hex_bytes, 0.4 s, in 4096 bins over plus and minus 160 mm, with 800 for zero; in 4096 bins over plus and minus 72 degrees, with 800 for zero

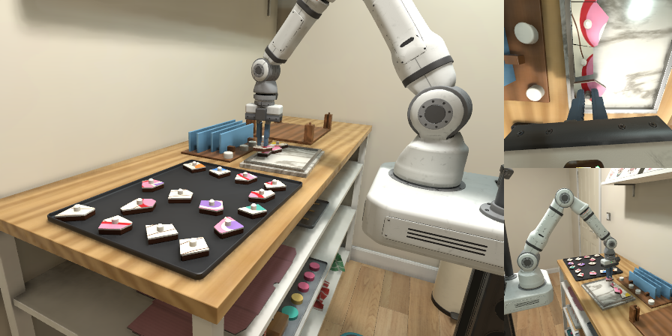R 44 248 1032, 0 100 0, 96 0 -30, 11. Base. Camera 1200, 1 31 95, 100 -4 0

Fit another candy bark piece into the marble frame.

80B806871800800800FFC800800800
